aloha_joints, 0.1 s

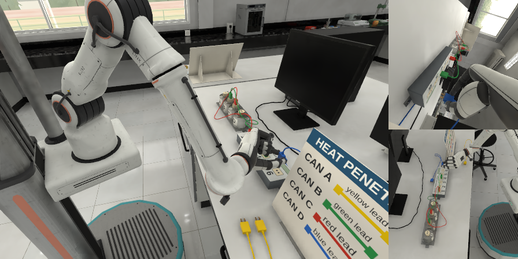R joints 60 41 111 -60 -86 -22, 574 -392 121, 88 -35 -32, 39 92 5, 9, tips 23 45 177, 22 86 178, 9 64 89, -15 61 80, -31 59 72. Torso joints 533. Camera 74 -687 590, 42 71 -56, 85 -53 -4
[1.054, 0.715, 1.933, -1.040, -1.495, -0.390, 0.06, 0.023, 0.045, 0.177, 0.022, 0.086, 0.178, 0.009, 0.064, 0.089, -0.015, 0.061, 0.080, -0.031, 0.059, 0.072, 0.533]

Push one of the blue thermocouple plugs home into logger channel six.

[1.058, 0.758, 1.914, -1.032, -1.510, -0.419, 0.00, 0.023, 0.054, 0.174, 0.023, 0.077, 0.175, 0.009, 0.064, 0.089, -0.015, 0.061, 0.079, -0.030, 0.059, 0.072, 0.533]
